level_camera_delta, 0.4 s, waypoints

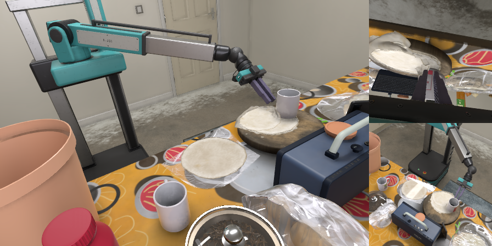R 316 421 857, 40 59 -70, 87 0 50, 16. Camera 1246, -6 50 87, 99 12 0

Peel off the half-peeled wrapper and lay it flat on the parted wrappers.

R480473519475487526500
